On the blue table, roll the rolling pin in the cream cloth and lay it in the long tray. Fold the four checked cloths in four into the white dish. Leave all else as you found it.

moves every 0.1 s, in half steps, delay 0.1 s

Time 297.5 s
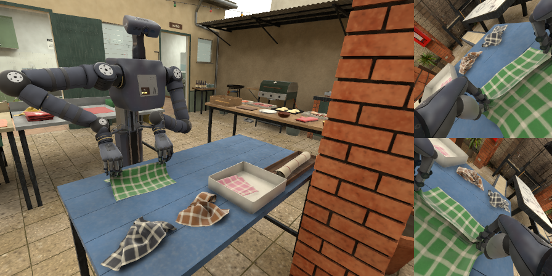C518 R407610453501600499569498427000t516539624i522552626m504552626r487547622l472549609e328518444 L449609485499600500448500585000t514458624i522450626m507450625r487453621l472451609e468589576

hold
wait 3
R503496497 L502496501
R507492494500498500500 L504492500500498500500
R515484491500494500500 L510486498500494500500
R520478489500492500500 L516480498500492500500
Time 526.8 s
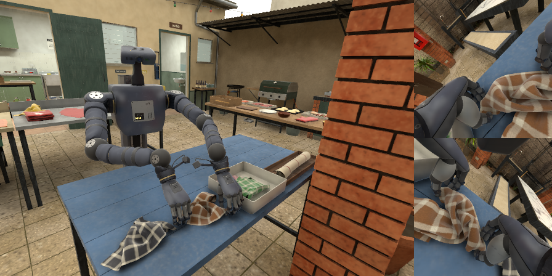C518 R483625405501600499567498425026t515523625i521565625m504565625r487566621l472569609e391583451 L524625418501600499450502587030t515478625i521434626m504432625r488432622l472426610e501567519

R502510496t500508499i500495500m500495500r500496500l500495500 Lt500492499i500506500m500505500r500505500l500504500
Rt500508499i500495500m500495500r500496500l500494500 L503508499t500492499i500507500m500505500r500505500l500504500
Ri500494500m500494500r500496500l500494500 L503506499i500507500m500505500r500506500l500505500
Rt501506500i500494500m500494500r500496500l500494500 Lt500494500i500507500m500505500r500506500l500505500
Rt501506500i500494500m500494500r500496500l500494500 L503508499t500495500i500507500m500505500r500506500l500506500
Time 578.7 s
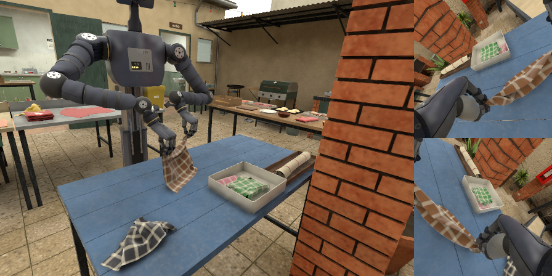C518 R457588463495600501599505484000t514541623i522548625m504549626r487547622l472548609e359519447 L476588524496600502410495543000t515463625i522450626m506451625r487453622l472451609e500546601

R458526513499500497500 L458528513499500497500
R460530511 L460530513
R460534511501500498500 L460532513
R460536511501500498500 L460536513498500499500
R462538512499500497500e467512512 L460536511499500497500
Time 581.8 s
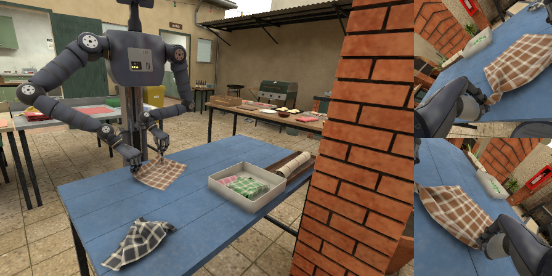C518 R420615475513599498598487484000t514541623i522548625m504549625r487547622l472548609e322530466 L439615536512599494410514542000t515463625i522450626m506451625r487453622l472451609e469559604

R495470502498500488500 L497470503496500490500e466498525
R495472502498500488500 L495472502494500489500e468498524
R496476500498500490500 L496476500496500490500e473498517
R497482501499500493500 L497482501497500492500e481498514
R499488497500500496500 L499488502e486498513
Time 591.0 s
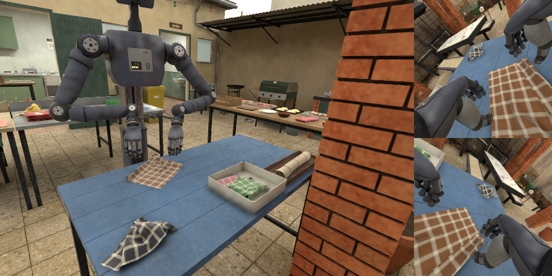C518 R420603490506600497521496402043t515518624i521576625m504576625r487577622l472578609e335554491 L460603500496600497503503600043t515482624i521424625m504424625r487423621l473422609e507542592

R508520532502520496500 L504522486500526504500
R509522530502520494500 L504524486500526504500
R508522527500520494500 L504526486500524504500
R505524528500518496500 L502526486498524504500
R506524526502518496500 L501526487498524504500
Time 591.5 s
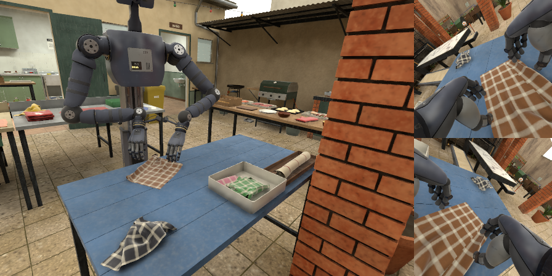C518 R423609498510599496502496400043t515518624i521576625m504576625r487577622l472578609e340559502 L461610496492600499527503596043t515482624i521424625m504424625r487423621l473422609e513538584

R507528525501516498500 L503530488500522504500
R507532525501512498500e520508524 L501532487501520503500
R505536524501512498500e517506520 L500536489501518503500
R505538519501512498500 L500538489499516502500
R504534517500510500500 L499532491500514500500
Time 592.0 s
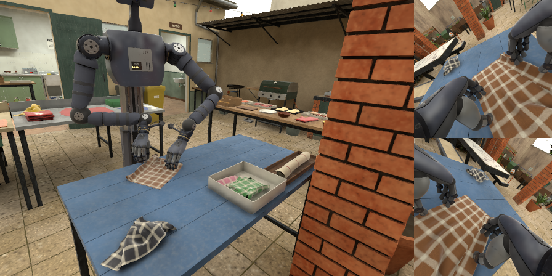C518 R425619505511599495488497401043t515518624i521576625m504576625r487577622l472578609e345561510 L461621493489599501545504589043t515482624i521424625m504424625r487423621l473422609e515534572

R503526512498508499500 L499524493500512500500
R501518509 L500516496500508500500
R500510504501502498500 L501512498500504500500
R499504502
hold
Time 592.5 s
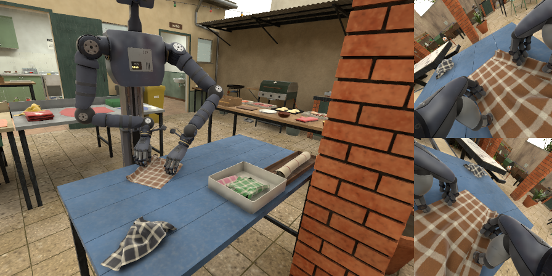C518 R425623506512599494484496401043t515518624i521576625m504576625r487577622l472578609e347562513 L461624492489599502550504587043t515482624i521424625m504424625r487423621l473422609e515533566

R500500500
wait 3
R500500500 L500502500
L500506500
L500508500
L500506500
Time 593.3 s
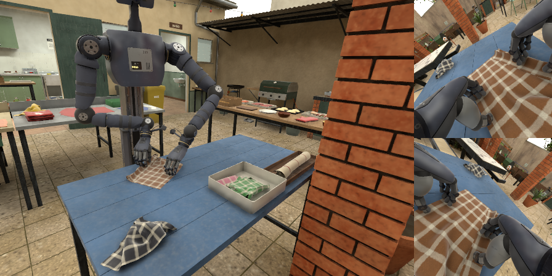C518 R425623506512599494484496401043t515518624i521576625m504576625r487577622l472578609e347562513 L461625492489599502550504587044t515483624i521424625m504424625r487423621l473422609e515533566

hold
L499504502
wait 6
Lt500495500i500505500m500505500r500505500l500504500
hold
Li500505500m500504500r500505500l500504500
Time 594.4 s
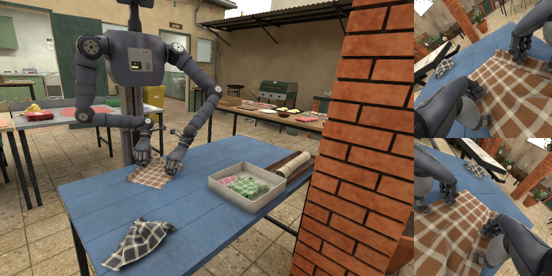C518 R425623506512599494484496401043t515518624i521576625m504576625r487577622l472578609e347562513 L461625492490599502550504587038t515481624i521428625m504428625r487427621l473425609e515533566

Lt500496500i500505500m500504500r500505500l500505500
Lt500496500i500505500m500504500r500504500
Lt500496500i500505500m500504500r500505500l500505500
Lt500496500i500505500m500504500r500504500l500505500
Lt500495500i500505500m500504500r500504500l500505500
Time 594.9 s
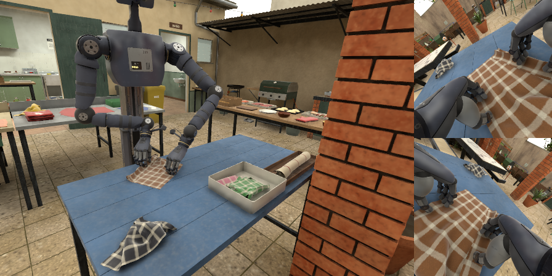C518 R425623506512599494484496401043t515518624i521576625m504576625r487577622l472578609e347562513 L461625492490599502550504587027t515477624i521436625m504434625r487435621l473433609e515533566

Lt500495500i500505500m500504500r500504500l500505500
Lt500495500i500505500m500504500r500504500l500505500
Lt500495500i500505500m500504500r500505500l500505500
Lt500495500i500505500m500505500r500505500l500505500
Lt500494500i500505500m500505500r500505500l500505500
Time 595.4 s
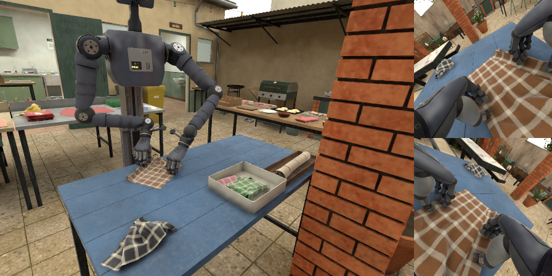C518 R425623506512599494484496401043t515518624i521576625m504576625r487577622l472578609e347562513 L461625492490599502550504587015t515471625i521443626m504440625r487441621l473440609e515533566

Lt500494500i500506500m500505500r500505500l500505500
Lt499494500i500506500m500505500r500505500l500505500
Lt499494500i500506499m500505500r500505500l500505500
Lt500494500i500505499m500505500r500505500l500505500
Lt500494500i500504499m500505500r500505500l500505500
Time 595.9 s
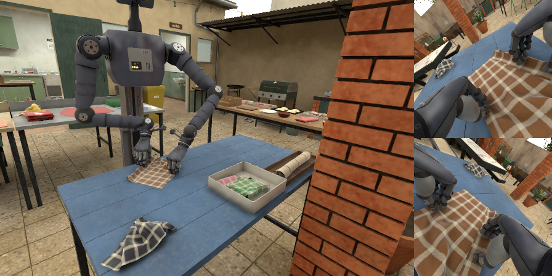C518 R425623506512599494484496401043t515518624i521576625m504576625r487577622l472578609e347562513 L461625492489599502550504587000t515464625i521450626m504448626r487449622l473448610e515533566

Lt500496499m500505500r500504500
Lt501488496i499506497m500503498
Lt503472489i498515494m500507496
Lt505460479i497522489m501510494
Lt507457476i498525487m501511494
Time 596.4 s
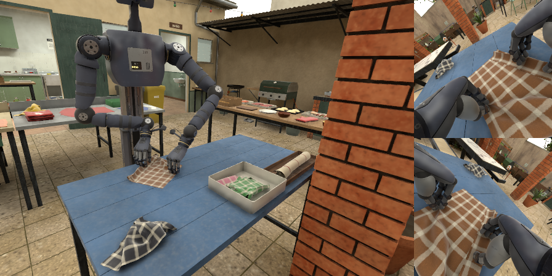C518 R425623506512599494484496401043t515518624i521576625m504576625r487577622l472578609e347562513 L461625492489599501550504587000t513463625i518449626m504451625r487453622l473451609e515533566

hold
hold
L501506503
L501506503t507466480
Lt507468480
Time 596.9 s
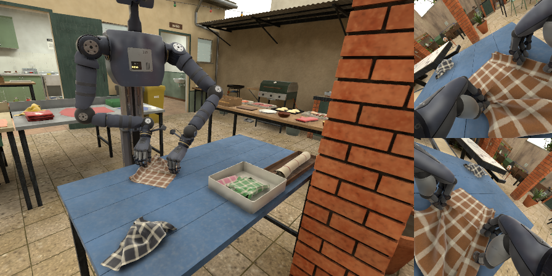C518 R425623506512599494484496401043t515518624i521576625m504576625r487577622l472578609e347562513 L461625492489599501550504587000t513452622i522453624m502450625r487453622l473451609e515533566

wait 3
L501504503
hold
hold
L499506502
hold
hold
L501506503502502501500
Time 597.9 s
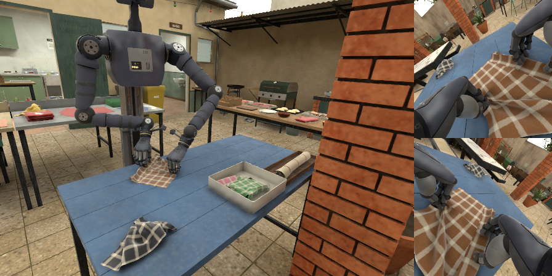C518 R425623506512599494484496401043t515518624i521576625m504576625r487577622l472578609e347562513 L461625491489599501550504587000t513452622i522454624m502450625r487453622l473451609e515533566

hold
L499504502
hold
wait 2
R500502500499500502500
R502506501501500503500
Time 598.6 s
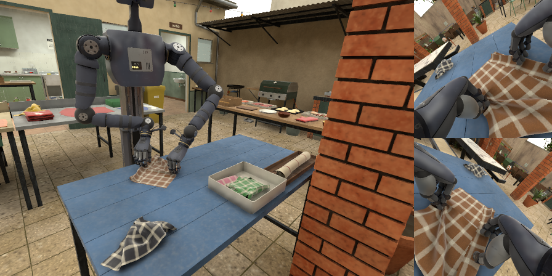C518 R425623506511599494484496401043t515518624i521576625m504576625r487577622l472578609e347562513 L461625491489599502551504586000t513452621i521454624m501450625r487453622l473451609e515532565

R503506499501502503500
R503506499500502504500
R503508499501500507500
R503508499501500507500
R500508500
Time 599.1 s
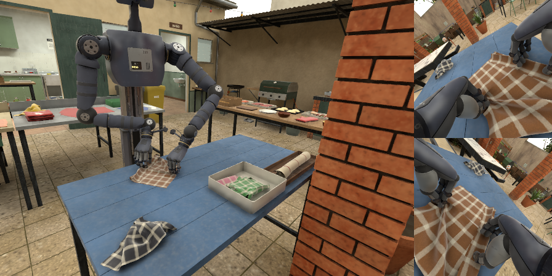C518 R426625506506600495484496401043t515518624i521576625m504576625r487577622l472578609e350563514 L461625491489599502551504586000t513452621i521454624m501450625r487453622l473451609e515532565

R500506500500500504500
R500506500
hold
R500504500
hold
R498502499t501499500
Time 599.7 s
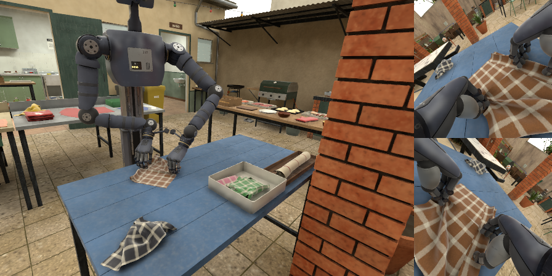C518 R426625506504600496484496401043t515518624i521576625m504576625r487577622l472578609e351563514 L461625491489599502551504586000t513452621i521454624m501450625r487453622l473451609e515532565

hold
R500504500
hold
R500502500t500499501
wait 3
L500502500
L501502503
L501498503
L501494503
Rt501498500 L500488500
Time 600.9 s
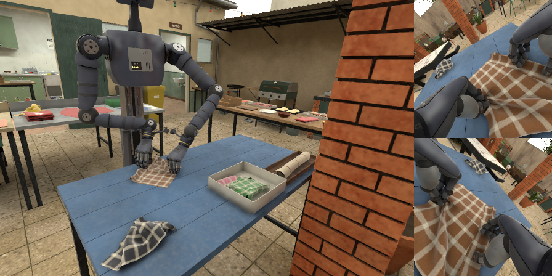C518 R426625506504600496484497401043t515518625i521576625m504576625r487577622l472578609e351563514 L461624492489599502551504586000t513452621i522454624m501450625r487453622l473451609e515532565

L501484498t507469481
R499502502 L501484498
Rt501498500 L501486498
L503488499
R500502500 L502490501
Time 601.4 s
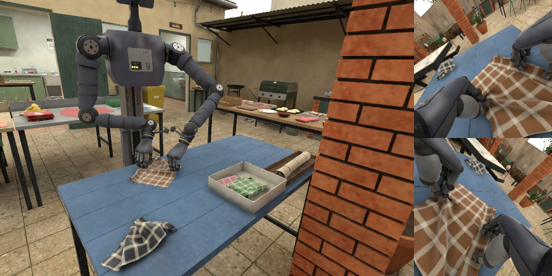C518 R425625506504600496484496401044t515517625i521576625m504576625r487577622l472578609e351563514 L461620492489599502551504586000t513451622i522454624m501450625r487453622l473451609e517531566

L500492500
L500496500
Rt500499500
hold
L500500500
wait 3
L503500499
L507500499
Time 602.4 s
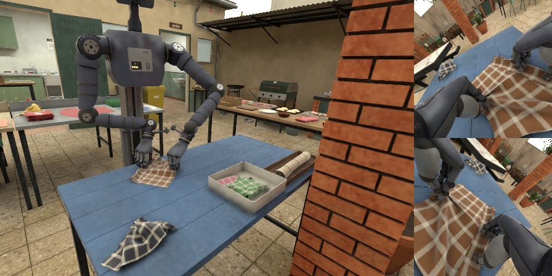C518 R425625506504600496484496401044t515517624i521576625m504576625r487577622l472578609e351563514 L462619492489599502551504586000t513451622i522454624m501450625r487453622l473451609e517530567

Rt500500499 L510500498
L513500495
Rt499500500 L515500495
R500502500 L515500495
L518500494
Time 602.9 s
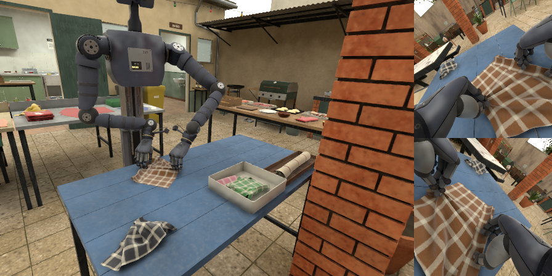C518 R426625506504600496484496401043t515517624i521576625m504576625r487577622l472578609e351563514 L465619491489599502551504586000t513451622i522454624m501450625r487453622l473451609e519528565

L516498494
L516500494
L518500494
R499504502 L518500494
L518500494
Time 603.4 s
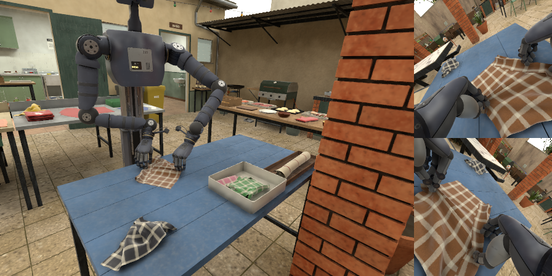C518 R426625506505600496484496401042t516519624i521576625m504576625r487577622l472578609e351563514 L469619489489599502551504586000t513451622i522454624m501450626r487453622l473451609e520524563

Rt498498501 L518498494
Rt497497501 L518498494
L518500493
L516500494t507470481
Rt496496500 L513500495
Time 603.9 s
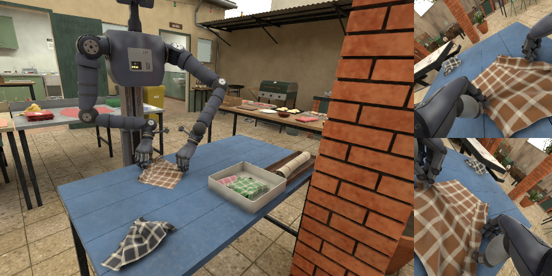C518 R426625506505600496484496401042t516519625i521576625m504576625r487577622l472578609e351563514 L473619488489599502551504586000t513451621i522454624m501449626r487453622l473451609e521522561

L510500496
R496504500 L508498497
hold
Rt495497500
hold
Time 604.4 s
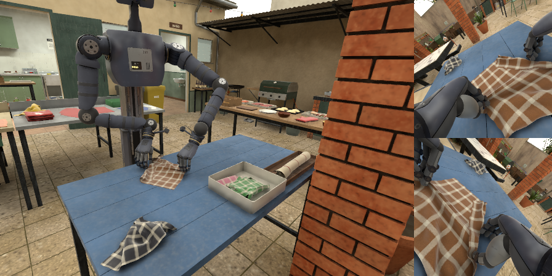C518 R426625506505600496484497401043t515517625i521576625m504576625r487577622l472578609e351563514 L474619488489599502551504586000t513451621i522454624m501449626r487453622l473451609e521522561

hold
hold
hold
Rt495497499
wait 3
Rt498498500
Rt499499501
hold
Rt499499501
Rt500499500
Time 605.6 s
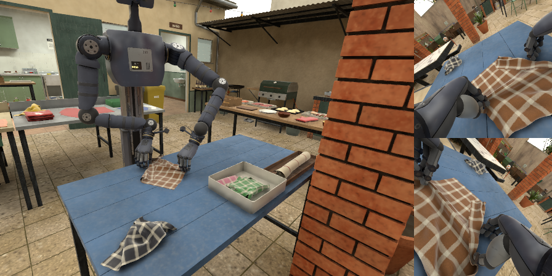C518 R426625506505600496484497401044t513517625i521576625m504576625r487577622l472578609e351563514 L474619488489599502551504586000t513451621i522454624m501449626r487453622l473451609e521522561

L503500499
Rt500499500 L505500498
L508500497
L508500497
R500502500t499499500 L510500496e502496496
L513500495
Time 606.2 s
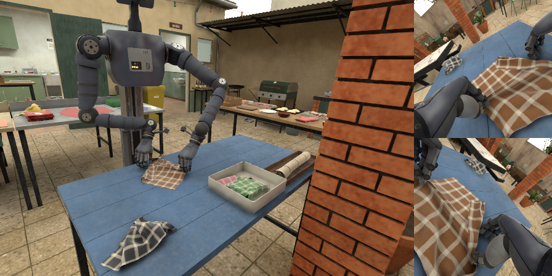C518 R426625506505600496484497401043t516517624i521576625m504576625r487577622l472578609e351563514 L476619487489599502551504586000t513451621i522454624m501449626r487453622l473451609e521522561

Rt498499500 L513500495
L512500497
R497504501 L515498495
Rt497498500 L512500497
L512500497
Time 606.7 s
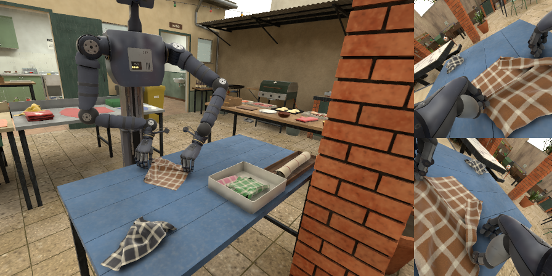C518 R426625506505600496484496401043t517518624i521576625m504576625r487577622l472578609e351563514 L479619486489599502551504586000t513451621i522454624m501449626r487453622l473451609e521523562

Rt496498500 L513500495
L512502497
Rt496498500 L510500496
L508498497
L508498497
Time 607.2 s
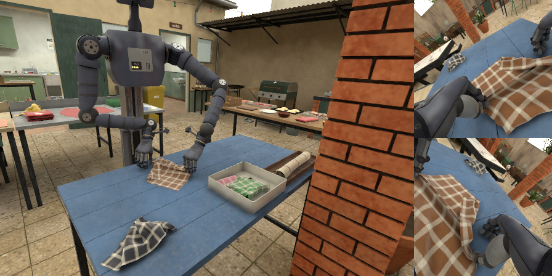C518 R426625506505600496484496401043t515518624i521576625m504576625r487577622l472578609e351563514 L482619485489599502551504586000t513451621i521454624m501449626r487453622l473451609e521524563

Rt498499500 Li497520489
Rt499499500
R498504499
Li497520489
Lm504513494
R500500500500500500500t500499500
R500498500 Lt508470481
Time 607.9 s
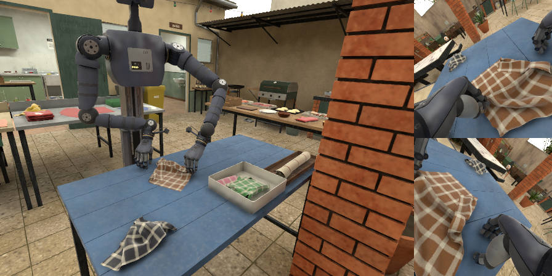C518 R426625506505600496484497401044t514517624i521576625m504576625r487577622l472578609e351563514 L483619485489599502551504586000t513451621i521454624m501450626r487453622l473451609e521524563

R500494500
R500484500499498502500t501501500 L500500500t507469481
R500474500499496502500
R500468500499496502500 Lm504513493
R500466500501494503500
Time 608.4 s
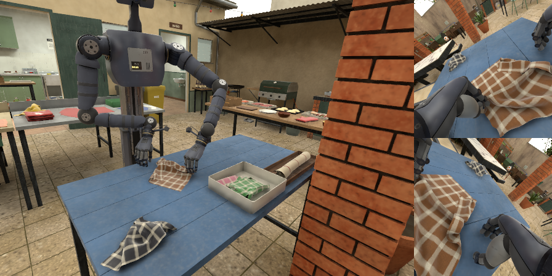C518 R426619507503600496487496401044t515517624i521576625m504576625r487577622l472578609e350563514 L483619485489599502551504586000t513451621i521454624m501450626r487453622l473451609e521524563

R502472496501492503500
R505482493499490502500
R512488488499490502500
R521490481499490502500
R529490473499490502500e520498474
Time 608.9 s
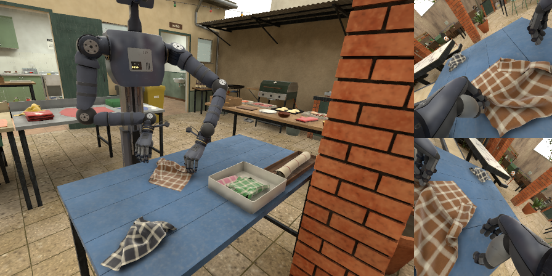C518 R428615504502600496495496400044t515517624i521576625m504576625r487577622l472578609e351562510 L483619485489599502551504586000t513451621i521454624m501450626r487453622l473451609e521524563

R533492468501490503500e523498471
R535494465502490501500e522498473
R535494463500490500500e524498473
R535494463499490502500
R535496465499490502500
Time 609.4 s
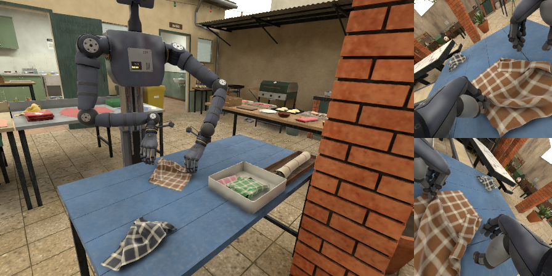C518 R438613494500600497505497400044t515517624i521576625m504576625r487577622l472578609e357562503 L483619485489599502551504586000t513451621i521454624m501450626r487453622l473451609e521524563

R533500468499490502500
R530504469500488504500
R530510471500488504500
R527520472500488504500
R519528480500488504500
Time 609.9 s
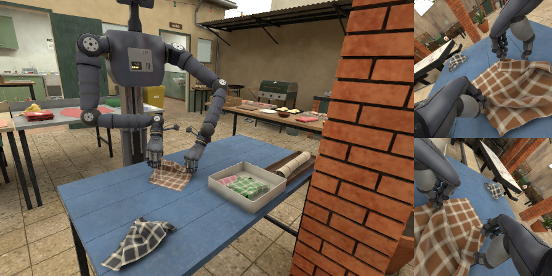C518 R446616485497600496516497401044t515517624i521576625m504576625r487577622l472578609e364560498 L483619485489599502551504586000t513451621i521454624m501450626r487453622l473451609e521524563

R510532491500492504500
R503530497499496502500e509498495
R500526500
R498520499
R499514502
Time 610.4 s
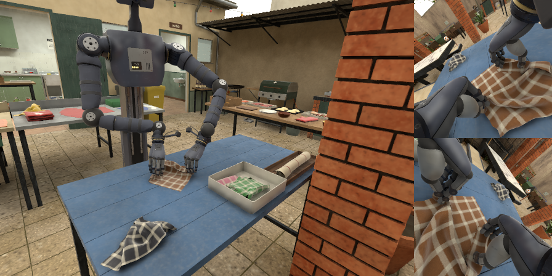C518 R447623484495600496520497402044t515517624i521576625m504576625r487577622l472578609e366560497 L483619485489599502551504586000t513451621i521454624m501450626r487453622l473451609e521524563

hold
R500502500
hold
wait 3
R499502502
R499504502
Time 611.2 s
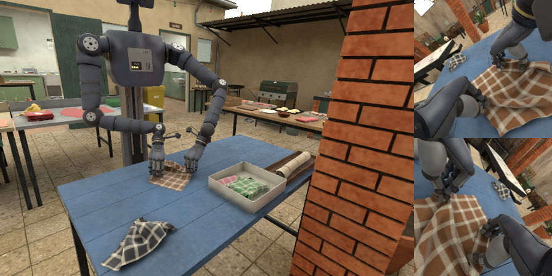C518 R447625484495600496520497402044t515517624i521576625m504576625r487577622l472578609e366560497 L483619485489599502551504586000t513451621i521454624m501450626r487453622l473451609e521524563

R500504500
R500504500
R500504500500498500500
R500504500
R500504500
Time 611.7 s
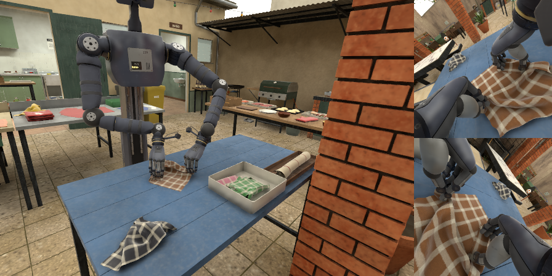C518 R447625484495600496521498402043t514518624i521576625m504576625r487577622l472578609e366560497 L483619485489599502551504586000t513451621i521454624m501450626r487453622l473451609e521524563

hold
R500502500
hold
Rt502500501
hold
R500500500
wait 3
R498502499
R496502500t502499499
R492502499
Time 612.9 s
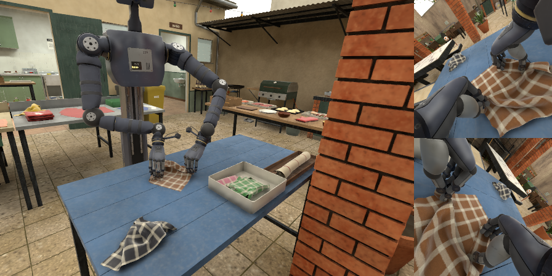C518 R447625484495600496521498402043t516518625i521576625m504576625r487577622l472578609e366560497 L483619485489599502551504586000t513451621i521454624m501450626r487453622l473451609e521524563

R490502498
R488500497t499499500
R484502497
R482502497t498500500
R482502497
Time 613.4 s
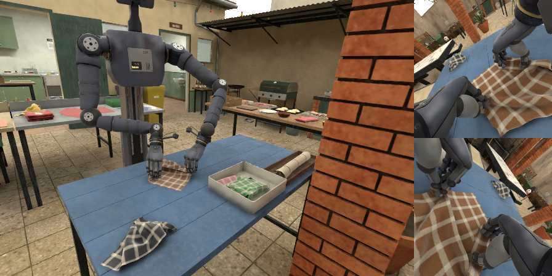C518 R443625483495600496521497402044t516517624i521576625m504576625r487577622l472578609e362560497 L483619485489599502551504586000t513451621i521454624m501450626r487453622l473451609e521524563

R482502497
R482502497t498500501
R481502499
R481504499
R482504497t497499500
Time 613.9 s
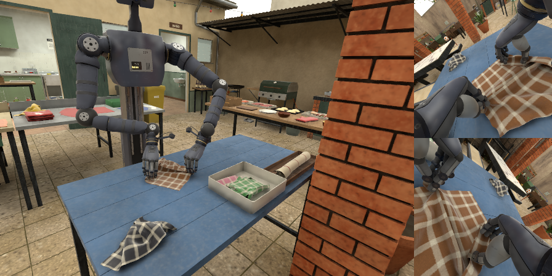C518 R439625483495600496521497402042t516518625i521576625m504576625r487577622l472578609e358560496 L483619485489599502551504586000t513450621i521454624m501450626r487453622l473451609e521524563

R480504496498500499500
R484504497
R486502498500500500500t497499500
R490502498
R494504500
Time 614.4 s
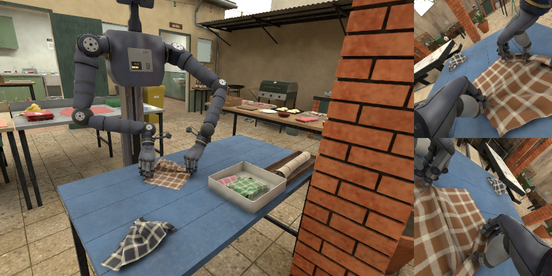C518 R435625482496600496520497402043t515518625i521576625m504576625r487577622l472578609e354560496 L483619485489599502551504586000t513450621i521454624m501450626r487453622l473451609e521524563

Rt498499500
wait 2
Rt498498500
R496504500
R494502500499502502500
R489502500t498498499
R487504501500502500500
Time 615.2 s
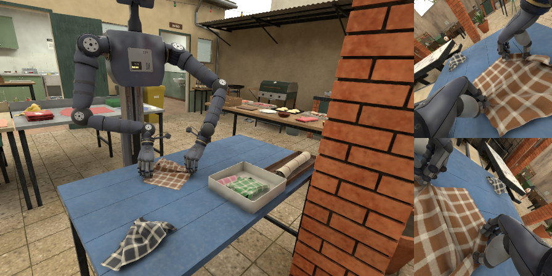C518 R434625482495600496519497402043t514517625i521576625m504576625r487577622l472578609e353560496 L483619485489599502551504586000t513450621i521454624m501450626r487453622l473451609e521524563

R484502502500502500500
R482502501500504500500
R482502501
R482502501499502502500t499499501
R482502501499504502500
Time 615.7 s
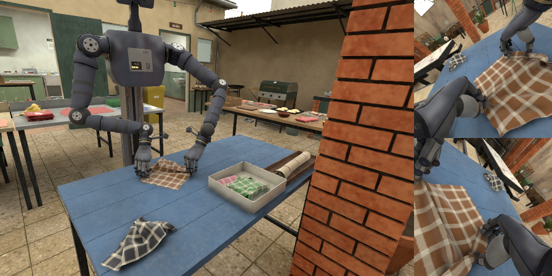C518 R429625483495600496517497401045t513516624i521576625m504576625r487577622l472578609e349559496 L483619485489599502551504586000t513450621i521454624m501450626r487453622l473451609e521524563

R480502500500504500500t501501501
R480502500500504500500t501501500
R480502500t501501500
R482502501500504500500
R483502499
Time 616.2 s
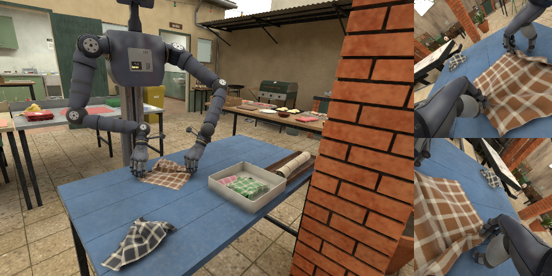C518 R425625483495600497514497401043t516518624i521576625m504576625r487577622l472578609e345559497 L483619485489599502551504586000t513450621i521454624m501450626r487453622l473451609e521524563

R481502499500504500500t499500500
R482502501
R486502503499502502500
R489502500499502502500t498499500
R492502499
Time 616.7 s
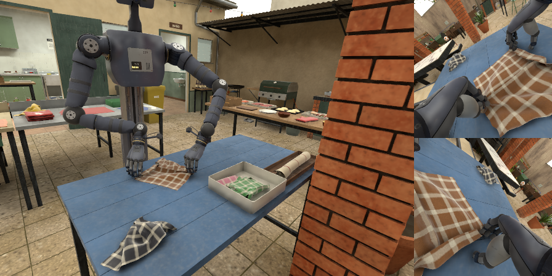C518 R421625483495600497511497401043t516518624i521576625m504576625r487577622l472578609e343559498 L483619485489599502551504586000t513450621i521454624m501450626r487453622l473451609e521524563

hold
hold
hold
R496502500
R491502501
R487500501
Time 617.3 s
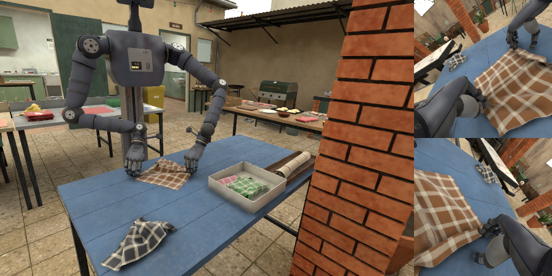C518 R419625483494600497510497401043t515518624i521576625m504576625r487577622l472578609e341558498 L483619485489599502551504586000t513450621i521454624m501450626r487453622l473451609e521524563

R482496501t498499500
R487486501499504497500t499499500
R494474500500506496500t501500500
R496464500500506496500
R497462501500506496500
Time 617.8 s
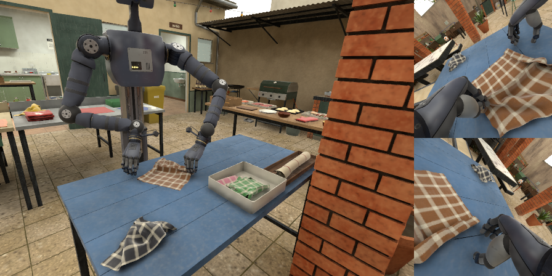C518 R416620483497600497507497400044t515517624i521576625m504576625r487577622l472578609e337557498 L483619485489599502551504586000t513450621i521454624m501450626r487453622l473451609e521524563

R498466499499506493500
R498472499498506495500
R501482503501508498500e504500500
R505490504501508498500
R509492508500508500500
